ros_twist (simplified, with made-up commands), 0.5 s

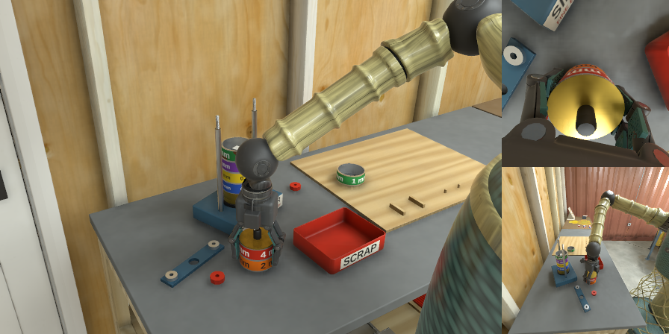R 679 27 34, 0 0 -100, -67 -74 0, 77. Camera -89 432 718, 78 -40 -48, -46 -89 0

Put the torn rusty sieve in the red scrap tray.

twist: {linear: {x: 0.000, y: 0.001, z: 0.013}, angular: {x: 0.00, y: 0.00, z: 0.01}}
gripper: {position: 0.101}
